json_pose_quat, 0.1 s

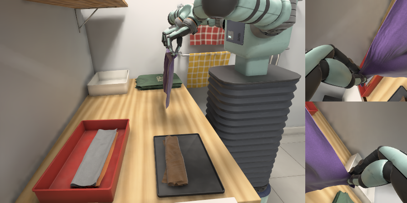R 416 -99 1116, 13 -17 -98, 99 4 13, 0, tips 11 35 105, 18 41 105, 3 40 105. L 416 143 1116, 14 37 -92, -99 4 -13, 0, tips 14 -34 105, 16 -42 105, 3 -35 105. Base. Camera 525 907 1258, -1 -90 -43, -100 3 -5
{"right": {"position": [0.416, -0.099, 1.116], "rotation": [0.108, 0.692, 0.714, -0.016], "gripper": 0.000, "thumb": [0.011, 0.035, 0.105], "index": [0.018, 0.041, 0.105], "middle": [0.003, 0.040, 0.105]}, "left": {"position": [0.416, 0.143, 1.116], "rotation": [0.183, -0.689, 0.696, 0.084], "gripper": 0.000, "thumb": [0.014, -0.034, 0.105], "index": [0.016, -0.042, 0.105], "middle": [0.003, -0.035, 0.105]}, "base": [0.000, 0.000, 0.000]}

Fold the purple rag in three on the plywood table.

{"right": {"position": [0.404, -0.099, 1.121], "rotation": [0.113, 0.693, 0.712, -0.012], "thumb": [0.015, 0.057, 0.096], "index": [0.016, 0.026, 0.098], "middle": [0.004, 0.035, 0.102]}, "left": {"position": [0.404, 0.143, 1.121], "rotation": [0.186, -0.689, 0.696, 0.081], "thumb": [0.015, -0.054, 0.096], "index": [0.016, -0.028, 0.099], "middle": [0.004, -0.031, 0.101]}, "base": [-0.041, 0.000, -0.002]}
